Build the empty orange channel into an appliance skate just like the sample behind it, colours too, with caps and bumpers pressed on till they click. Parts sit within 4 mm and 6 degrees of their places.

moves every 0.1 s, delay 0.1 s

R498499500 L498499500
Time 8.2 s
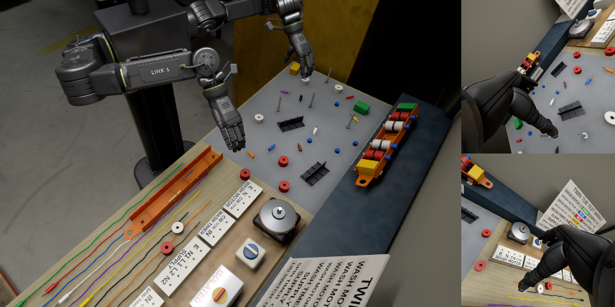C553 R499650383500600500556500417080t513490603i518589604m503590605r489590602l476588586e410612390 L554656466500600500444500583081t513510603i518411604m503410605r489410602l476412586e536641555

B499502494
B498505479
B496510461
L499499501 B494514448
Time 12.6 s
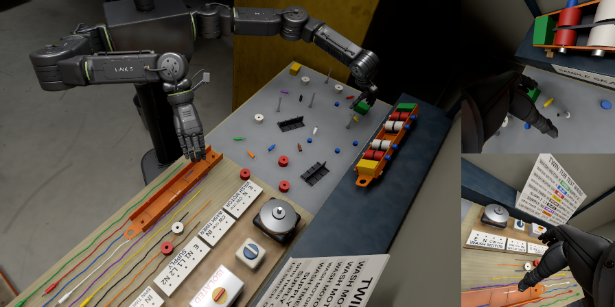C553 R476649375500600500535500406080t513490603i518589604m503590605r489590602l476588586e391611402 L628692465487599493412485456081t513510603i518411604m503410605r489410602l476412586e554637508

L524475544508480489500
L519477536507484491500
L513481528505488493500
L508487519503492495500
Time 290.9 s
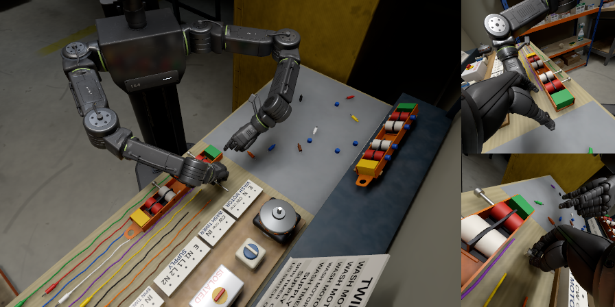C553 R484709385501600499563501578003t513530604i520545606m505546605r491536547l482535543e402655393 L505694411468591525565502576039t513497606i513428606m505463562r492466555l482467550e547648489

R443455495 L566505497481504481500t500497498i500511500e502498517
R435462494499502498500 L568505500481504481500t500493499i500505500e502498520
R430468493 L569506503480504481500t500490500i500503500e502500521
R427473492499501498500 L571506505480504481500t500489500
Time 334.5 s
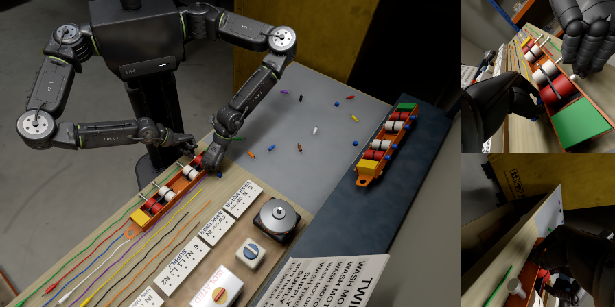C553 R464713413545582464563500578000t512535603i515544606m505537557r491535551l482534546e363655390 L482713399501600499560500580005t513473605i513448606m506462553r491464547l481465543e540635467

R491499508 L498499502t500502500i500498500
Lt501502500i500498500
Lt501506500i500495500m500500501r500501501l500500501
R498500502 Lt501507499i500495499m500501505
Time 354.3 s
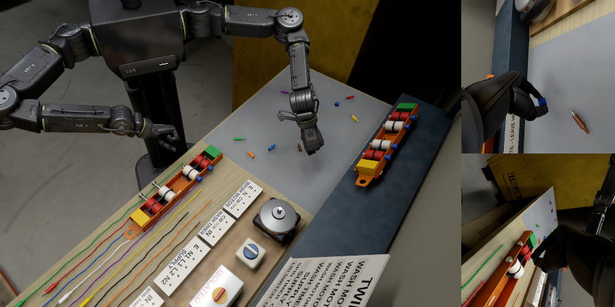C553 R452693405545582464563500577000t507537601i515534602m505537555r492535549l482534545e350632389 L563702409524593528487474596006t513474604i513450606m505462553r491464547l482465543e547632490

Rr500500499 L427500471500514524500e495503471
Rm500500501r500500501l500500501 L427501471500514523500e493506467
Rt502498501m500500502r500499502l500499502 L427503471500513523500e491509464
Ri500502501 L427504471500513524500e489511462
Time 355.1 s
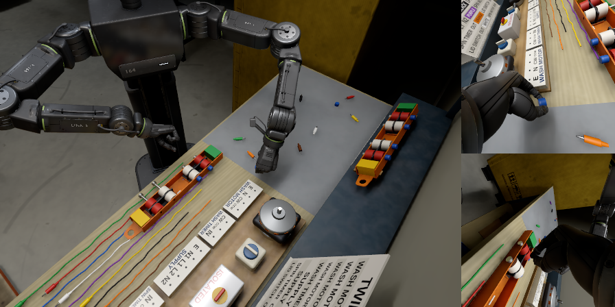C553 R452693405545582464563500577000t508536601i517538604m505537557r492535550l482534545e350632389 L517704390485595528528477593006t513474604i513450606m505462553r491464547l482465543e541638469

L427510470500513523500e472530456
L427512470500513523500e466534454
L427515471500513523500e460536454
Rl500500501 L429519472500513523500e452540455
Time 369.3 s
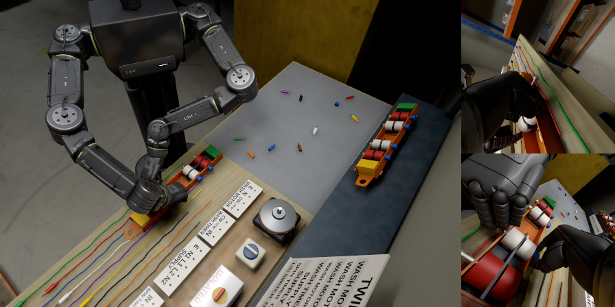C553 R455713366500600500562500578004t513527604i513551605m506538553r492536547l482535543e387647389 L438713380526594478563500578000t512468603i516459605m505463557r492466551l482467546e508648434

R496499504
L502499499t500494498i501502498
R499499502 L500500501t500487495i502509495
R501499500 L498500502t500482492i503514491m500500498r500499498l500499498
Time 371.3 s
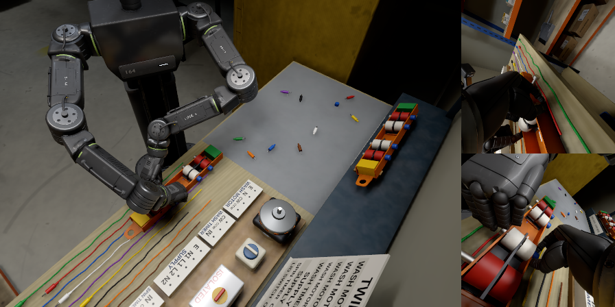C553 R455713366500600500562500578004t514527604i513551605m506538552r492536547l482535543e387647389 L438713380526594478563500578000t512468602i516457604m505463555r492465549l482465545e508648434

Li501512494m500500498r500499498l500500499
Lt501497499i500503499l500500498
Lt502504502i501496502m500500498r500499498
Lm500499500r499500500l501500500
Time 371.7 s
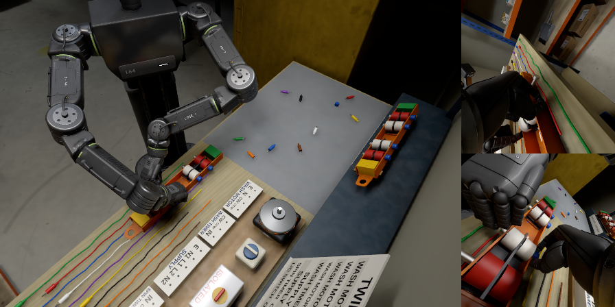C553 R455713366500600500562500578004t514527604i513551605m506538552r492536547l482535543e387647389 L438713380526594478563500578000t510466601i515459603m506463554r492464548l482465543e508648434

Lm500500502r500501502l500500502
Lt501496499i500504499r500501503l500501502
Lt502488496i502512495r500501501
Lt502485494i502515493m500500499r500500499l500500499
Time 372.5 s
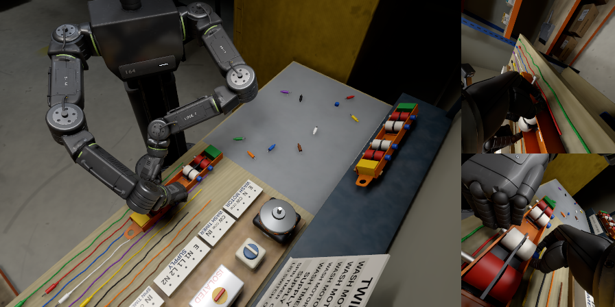C553 R455713366500600500562500578004t514527604i513551605m506538552r492536547l482535543e387647389 L438713380526594478563500578000t511467602i516458604m506463554r492464548l482465543e508648434

Lm500500502r500501502l501501502
Lt501493498i501507497m500500503r500501502
Lt502486495i503514493m500500501
Lt502485495i503514493m500500499r500499499l500499499
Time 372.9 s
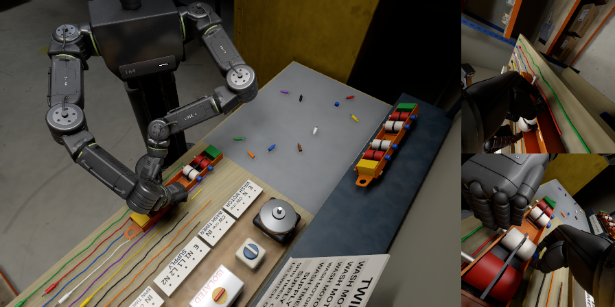C553 R455713366500600500562500578004t514527604i513551605m506538552r492536547l482535543e387647389 L438713380526594478563500578000t512467602i515459604m506463556r492465549l482466545e508648434

Lt502496499i502504498m500500498r500499498l500500498
Lt501503501i500498501m500500498l500499498
Rt499519493 Ll500499500
R500499501t499510497i501490497 L499499502m500500501r500501501l500500502
R499499502t501500500i500499500 L497499503t501498499i501503499m500500503r500501502
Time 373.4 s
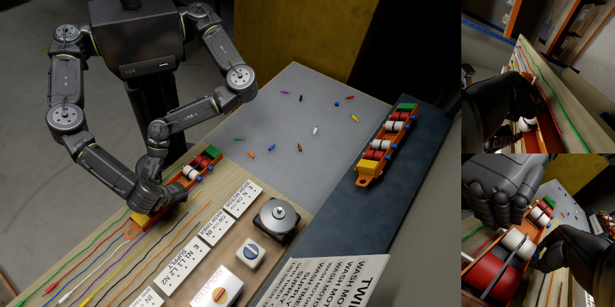C553 R455713366500600500562500578004t514527604i513551605m506538552r492536547l482535543e387647389 L438713380526594478563500578000t512468603i514457605m506463554r492464548l482465543e508648434

R498499502t500499500i500501500 L494499506t502490496i502510495m500500502e495498497
Rt500498500i500501500 L490500509t502485494i503515493m500500499r499500500l501500500
R499499502t500498500i500502500 L490500509t502490496i502510495r500499498l500499498
Rt500497500i500502500 Lt501500500i501500500m500500498
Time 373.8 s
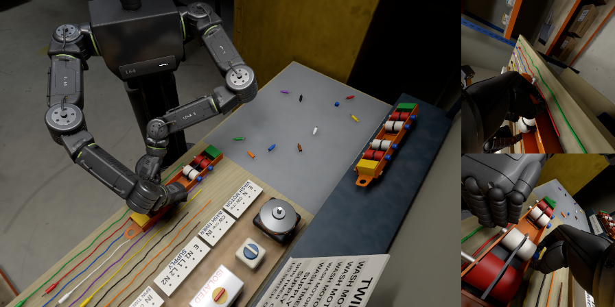C553 R455713366500600500562500578008t514525604i513553606m506538552r492536547l482535543e387647389 L436713381526594478563500578000t511466602i515460604m506463555r491465549l482466545e506648434

Rt500496500i500505499m500499504r500499503l500500502 L496499505t501503501i498497501
Ri500506499m500499503l500499503 Lm500500501r500500501l501501501
Rt500497500i500506499m500500505r500498504l500498505 Lm500500502r500501502
Rt499499500m500500505r500499504 Lt502494498i501507497m500500502l501501502
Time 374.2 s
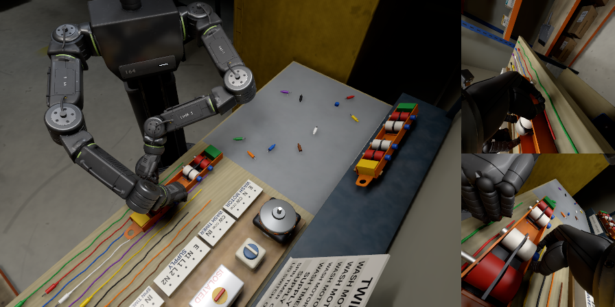C553 R454713366500600500562500578013t513521604i513558605m506537555r492535550l482534545e387647389 L434713382526594478563500578000t512468603i515457605m506463554r492464548l482465544e506648433

Rm500500505r500500503l500500503 Lt502486495i502514493l500500501
Rt500501500i500503501m500500505r500500504l501500503 Lt502485494i502514492m500500499r499499499l500499499
Rt500508499i500495500m500500502r500500502l501500501 Lt501495499i500505498m500500498r499500498l500500498
Rt501514497i501487498m500500498r500500499l501500499 Lt502503501i500498501m500500498r500499498l500500498
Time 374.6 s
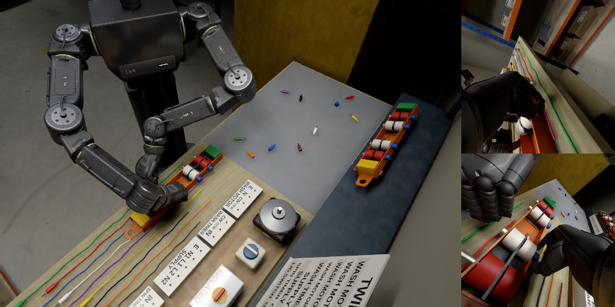C553 R454713366500600500562500578015t513521604i513562605m506537561r492534554l482533550e387647389 L434713383526594478563500578000t510466602i515460603m506463555r492465549l482465544e506648433

Rt501518494i502481495 Li500497501m500500499l500500499
Rt500494501i500502501m500500501r500500501l500500501 L500494501t501503500i500497501m500500501r500500501l500500501
Rt499491502i499506502 L499485501500499499500t500508501i499491502m500501504r500501504l501501503
Rt499490502i499507502 L508476500500497498500t500513501i498484501m500501506r500503504l501501505
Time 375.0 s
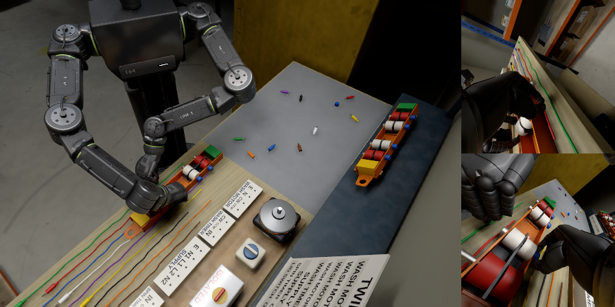C553 R454713366500600500562500578007t513526604i513554605m506537560r492534554l482533549e387647389 L434712383526594478563500578000t512469603i515456605m506463555r492465548l482466544e506647433

Rt500495501i500505501r500500501 L524471498500494497500t500513501i498484500m500501506r500501505l500501505
Rt500500499i500503500 L543472500500490496500m500500502r500500504l500500502e527477512
L558475506500488495500m500500502l500500501e535476519
L567480513500487494500i500499500m500499502r500500502l500500501e540480526
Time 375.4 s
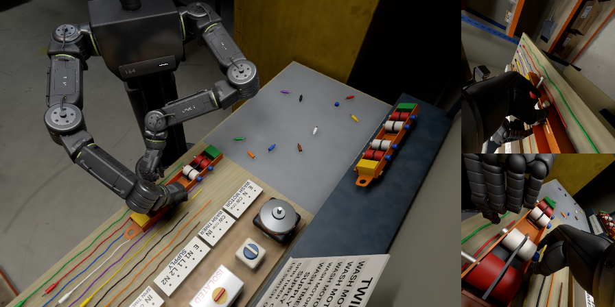C553 R454713366500600500562500578016t512520605i513560606m506537562r492534555l482533550e387647389 L442704382531593480558499582018t512482604i513439605m506464560r492466554l482467548e512641436

Ri500499500 L571485519500487494500t501500500e543483532
R499494502 L572489523500486494500i500501500e542487536
R499484502 L572492527500486493500t501499501e540489539
R497474502i500498499 L571494529500486493500e538490542
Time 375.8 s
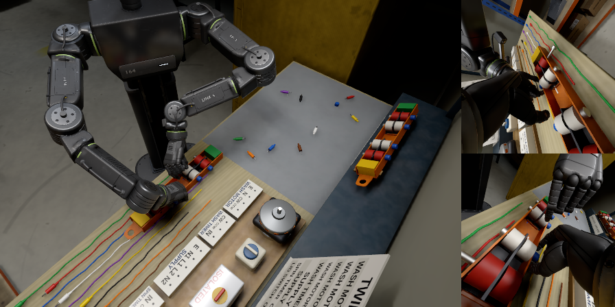C553 R455712366500600500562500578015t512520604i513560606m506537562r492534555l482533550e386646389 L465699388538591484545496589019t512483604i513439605m506463562r492466555l482467549e526636447

R495467502 L570496531501486493500
R483465504i500499500 L570497532501486493500
R466465506 L570498533501486494500
R448471509 L570499534500486494500e528495553
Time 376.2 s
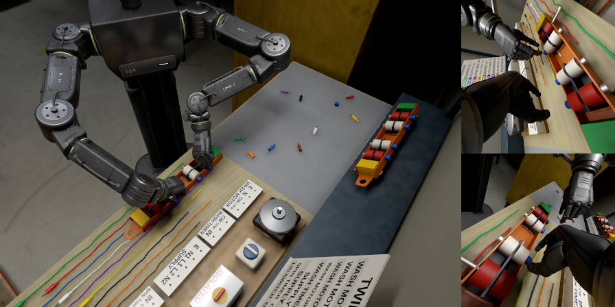C553 R452703367500600500562500578015t512520604i513559605m506537562r492534555l482533550e379640387 L487698397546588491531493595019t513482605i513439605m506463562r492466555l482467550e537634462

R435477511e433483500 L569499534500486493500
R428484512e430484506 L568500535500486493500
R425489513 L568501536501486493500
R426492513 L568502537500486493500
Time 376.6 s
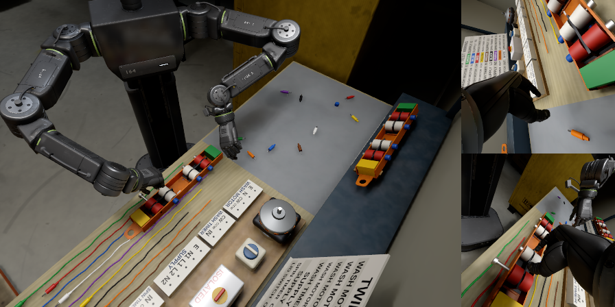C553 R433696369500600499562501578015t512520604i513559606m506537562r492534555l482533550e356634388 L509698407553585498517492598018t513482605i513439605m506463562r492466555l482467550e545632480

R426494513 L568503538500486493500
R434494511 L567503538500486493500
R445495510 L566503539501486494500
R461495507 L566503539500486494500
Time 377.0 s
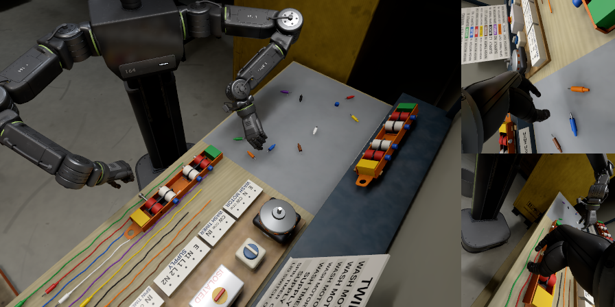C553 R411694373500600499562500578015t512520604i513559606m506537562r492534555l482533550e338633394 L531699419558581506501492600018t513482605i513439605m506463562r492466555l482467550e548634499

L566504540500486494500
L566505540500486493500
R496500502 L566506541500486493500
L565505542500486493500
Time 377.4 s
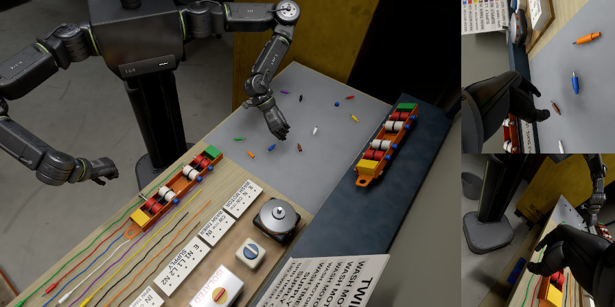C553 R404693374500600500562500578015t512520604i513559606m506537562r492534555l482533550e334633396 L552700431561578515486492599018t513482605i513439605m506463562r492466555l482467550e546635515

L564505543500486493500
L563505544500486493500
L562506545500486493500e490503527
Re502496499 L561507546500487494500e491503524
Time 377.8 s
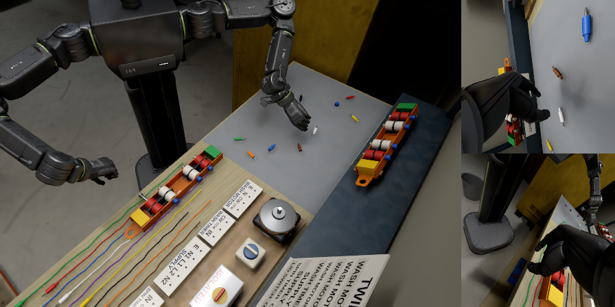C553 R404693374500600500562500578015t512520604i513559606m506537562r492534555l482533550e333634396 L572702445563573525470494595018t513482605i513439605m506463562r492466555l482467550e543635525

L560508547500487494500e492504520
L558509549500487494500e493503516
L556510552500486493500
L551511554500486493500
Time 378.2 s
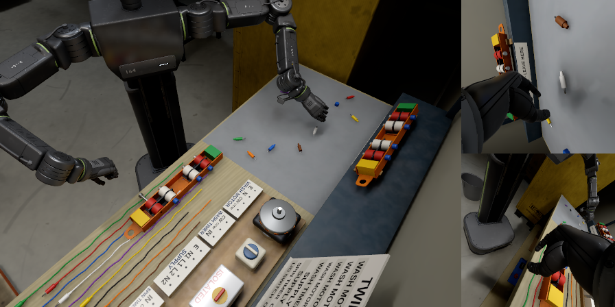C553 R404693374500600500562500578015t512520604i513559606m506537562r492534555l482533550e334633396 L591705460563569534457496590018t513482605i513439605m506463562r492466555l482467550e541636532

L545512557500486493500
L535513554500489494500
L523513545500492496500
L513511532500495497500
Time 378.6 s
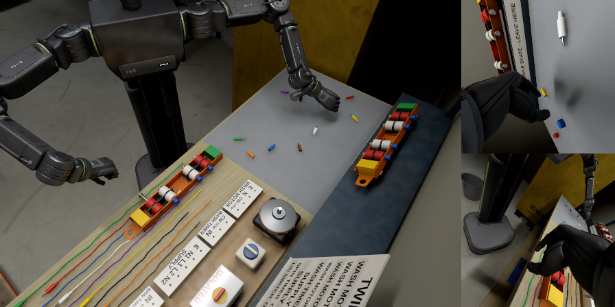C553 R404693374500600500562500578015t512520604i513559606m506537562r492534555l482533550e334633396 L605709477563565543444499583018t513482605i513439605m506463562r492466555l482467550e539636535

L505507518
L502503509500498499500
L500500503
L499499501
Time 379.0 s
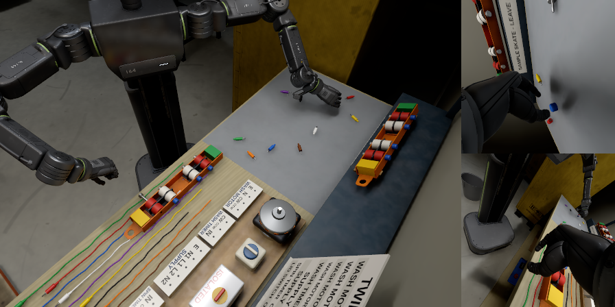C553 R404693374500600500562500578015t512520604i513559606m506537562r492534555l482533550e334633396 L608711483562564545441500581018t513482605i513439605m506463562r492466555l482467550e539636536

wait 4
R499500500 L498499500
hold
R498500500
hold
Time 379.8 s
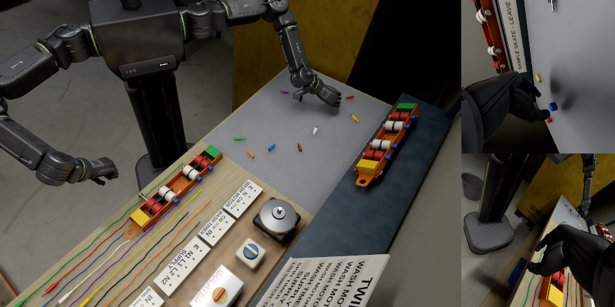C553 R404693374500600500562500578015t512520604i513559606m506537562r492534555l482533550e334633396 L608711483562564545441500581018t513482605i513439605m506463562r492466555l482467550e539636536

hold
L503504504
L507509507
L511514509e506496489
L513515511t500496500i500502500
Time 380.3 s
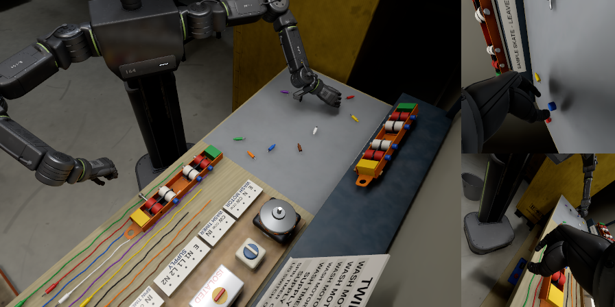C553 R403693374500600500562500578015t512520604i513559606m506537562r492534555l482533550e334633396 L609713484562564545441500581018t513482605i513439605m506463562r492466555l482467550e540636534

L512514510t500494500i500504500
L510511509t500494500i500504500
L506506506t500495500i500504500
L503503504t500495500i500504500
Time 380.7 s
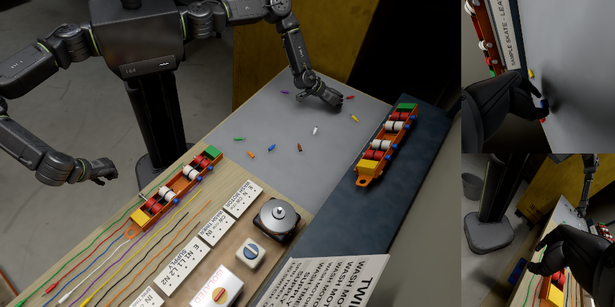C553 R403693374500600500562500578015t512520604i513559606m506537562r492534555l482533550e334632396 L613717487562564545441500581011t513476605i513443605m506463562r492466555l482467550e541636531

Lt500495500i500504500
Lt500495500i500504500
Lt500498499i500501500
Lt501494498i501506498m500500499r500500499
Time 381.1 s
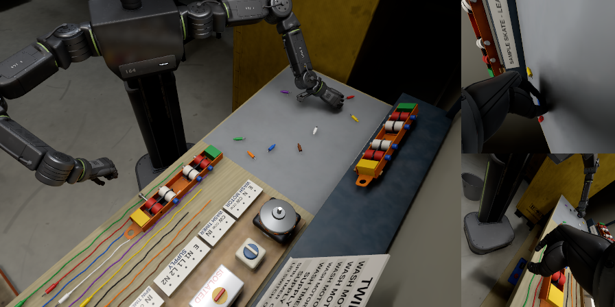C553 R403693374500600500562500578015t512520604i513559606m506537562r492534555l482533550e334632396 L614718488562564545441500581006t512473605i513446606m506463562r492466555l482467550e541636530

Lt501489496i501510496m500500497r500500497l500500498
Lt501493498i501507498l501500498
Lt501495499i501504499m500500497
Lm500500497r500500498l501500498
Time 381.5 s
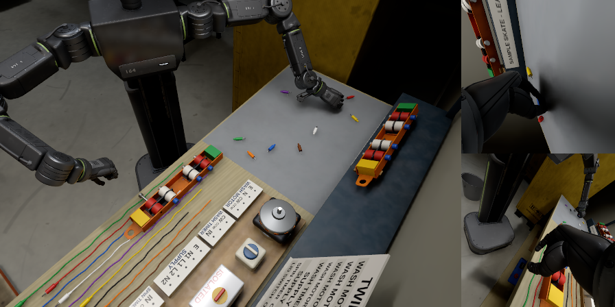C553 R403693374500600500562500578015t512520604i513559606m506537562r492534555l482533550e334632396 L614718488562564545441500581005t512472604i513446605m506463560r492466553l482467548e541636530

L498497500
L497489499499501502500m500500498r500499498
L492480496499503504500
L480474487500506510500
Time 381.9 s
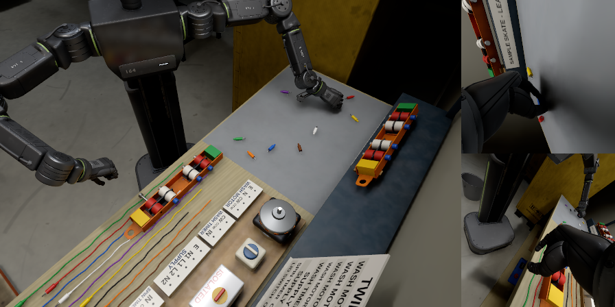C553 R404693374499600500562500578015t512520604i513559606m506537562r492534555l482533550e334632396 L613717488562565545441499581005t513472605i513446605m506463557r492466551l483467546e540636533

L466474478500509515500i500505499l500499499
L455478469500512519500t500494498i500506498r500499499
L448482465500514521500t501493498i501508498m500500499
L445486462500514522500t500492497i501509497m500500498r499499498l500499499
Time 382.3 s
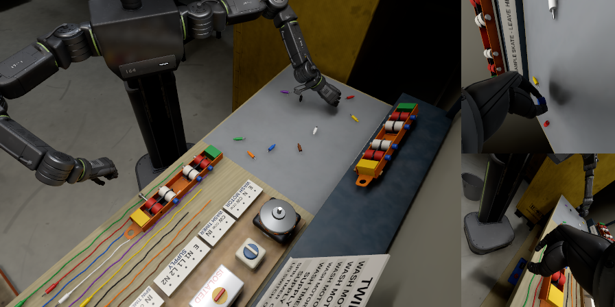C553 R403693374500600500562500578015t512520604i513559606m506537562r492534555l482533550e334632396 L603710480555574539450491586005t513472605i513446605m506463556r492465550l482466545e537633539

L444488462500514523500t501490497i502510498m500500498l500500498
L443491461500514523500t501489496i502511497m500500498r500499498l500500498
L443492461500514524500l500500499
L443494461501514524500m500499499l500499499
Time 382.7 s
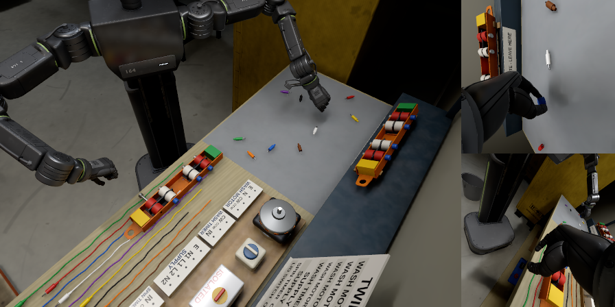C553 R403693374500600500562500578015t512520604i513559606m506537562r492534555l482533550e334632396 L586707468541585532467481592004t513471604i513447605m506463554r492464548l482466543e538631538

L443495461500514524500r500500499
L442496461500514524500
L442497460500514524500
L443497460500514524500
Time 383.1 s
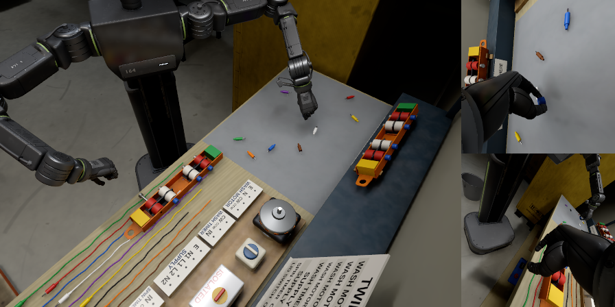C553 R403693374500600500562500578015t512520604i513559606m506537562r492534555l482533550e334632396 L568706456523593528486474596004t513471604i514447605m506462553r492464547l482465543e540631532

L443498461501514524500
L443499461500514524500
L443500461500514524500
L443501460500514523500
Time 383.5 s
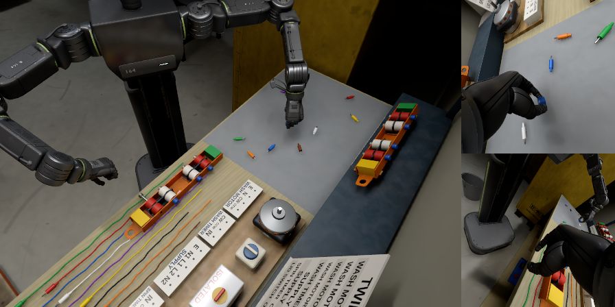C553 R403693374500600500562500578015t512520604i513559606m506537562r492534555l482533550e334632396 L550705443504596527508473596004t513471604i514447605m506462553r492464547l482465543e544634523

L443502460500514523500
L443503460500514524500e508512452
L443503460500514524500e506511447
L444504460500514523500e503512446
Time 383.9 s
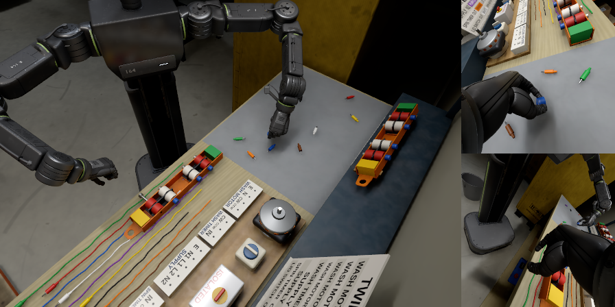C553 R403693374500600500562500578015t512520604i513559606m506537562r492534555l482533550e334632396 L532706431484595528529478593004t513471604i514447605m506462553r492464547l482465543e547638508

L444505461500514523500e499518445
L444507461500513523500e495522443
L444510461500513523500t501491498m500500499e490527441
L446515462500513523500t501490497i501512496e485530441
